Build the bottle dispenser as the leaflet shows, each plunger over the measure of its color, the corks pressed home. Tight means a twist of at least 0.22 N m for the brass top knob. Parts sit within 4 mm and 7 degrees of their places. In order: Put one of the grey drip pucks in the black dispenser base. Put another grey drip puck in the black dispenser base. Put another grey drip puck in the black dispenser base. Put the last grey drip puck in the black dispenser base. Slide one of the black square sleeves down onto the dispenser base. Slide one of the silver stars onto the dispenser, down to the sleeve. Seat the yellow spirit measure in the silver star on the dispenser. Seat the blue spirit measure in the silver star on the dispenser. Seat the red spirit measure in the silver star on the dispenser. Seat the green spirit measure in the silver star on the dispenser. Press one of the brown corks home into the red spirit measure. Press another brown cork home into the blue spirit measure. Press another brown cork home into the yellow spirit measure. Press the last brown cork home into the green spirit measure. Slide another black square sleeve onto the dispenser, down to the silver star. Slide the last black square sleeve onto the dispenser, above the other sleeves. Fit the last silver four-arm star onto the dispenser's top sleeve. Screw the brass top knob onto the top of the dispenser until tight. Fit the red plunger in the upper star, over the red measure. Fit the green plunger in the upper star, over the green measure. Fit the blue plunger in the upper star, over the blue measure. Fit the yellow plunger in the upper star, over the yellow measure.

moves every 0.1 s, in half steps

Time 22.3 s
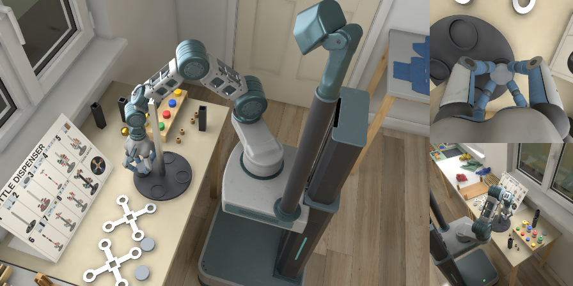C552 R431812464498599488441509580041t500471656i530500656m500530656r470500656e482696482

hold
R500506500498498499500
R502514501497498500500
R502520501497500500500
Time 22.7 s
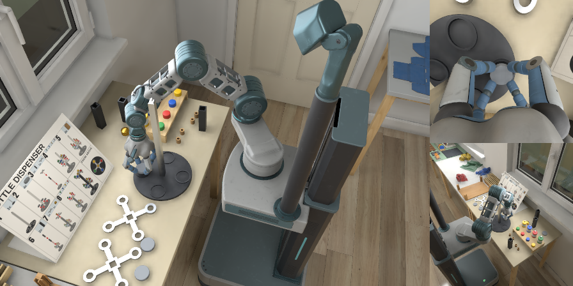C552 R431814464498599486441510580041t500471656i530500656m500530656r470500656e481697482

R502518501
R500512500
hold
R500502500
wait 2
Rt500509496i486500494m500485494r514500494
Rt500499500i501500500m500499500r501500500
Rt500498500i502500500m500502500r498500500
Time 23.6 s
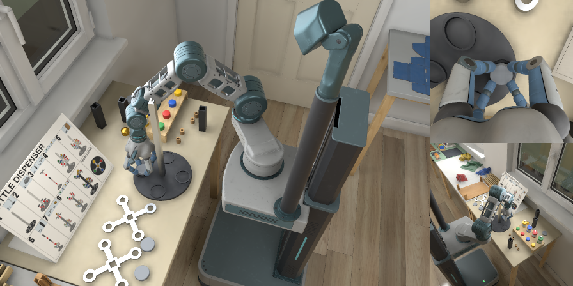C552 R431816464498599486441510580042t500470656i531500656m500530656r470500656e480698482

Rt500496500i504500500m500504500r496500500
Rt500492500i508500500m500509500r492500500
Rt500490501i509500501m500511501r490500501
Rt500493501i507500501m500511501r493500501
